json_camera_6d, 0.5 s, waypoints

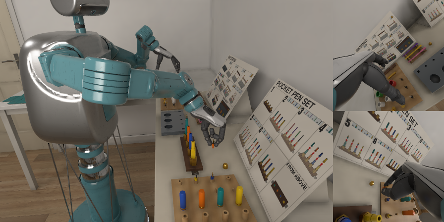R 157 106 713, 7 91 40, 88 13 -45, 0, tips 15 36 124, 16 55 125, 7 44 67. L 3 -214 1159, 7 91 40, -100 7 0, 96, tips 15 12 123, 21 -106 124, 4 -106 125. Base. Camera 492, -7 -91 -40
{"right": {"position": [0.157, 0.106, 0.713], "rotation": [0.462, -0.385, 0.799, 0.884, 0.125, -0.451], "gripper": 0.000, "thumb": [0.015, 0.036, 0.124], "index": [0.016, 0.055, 0.125], "middle": [0.007, 0.044, 0.067]}, "left": {"position": [0.003, -0.214, 1.159], "rotation": [0.030, 0.400, -0.916, -0.997, 0.073, -0.001], "gripper": 0.096, "thumb": [0.015, 0.012, 0.123], "index": [0.021, -0.106, 0.124], "middle": [0.004, -0.106, 0.125]}, "base": [0.000, 0.000, 0.000]}

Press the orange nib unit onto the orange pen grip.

{"right": {"position": [0.099, 0.029, 0.792], "rotation": [0.471, -0.382, 0.796, 0.880, 0.136, -0.455], "gripper": 0.000, "thumb": [0.016, 0.045, 0.121], "index": [0.018, 0.045, 0.122], "middle": [0.007, 0.045, 0.062]}, "left": {"position": [0.004, -0.215, 1.159], "rotation": [0.031, 0.398, -0.917, -0.997, 0.073, -0.002], "gripper": 0.096, "thumb": [0.015, 0.012, 0.123], "index": [0.021, -0.106, 0.124], "middle": [0.004, -0.106, 0.125]}, "base": [0.000, -0.001, 0.000]}
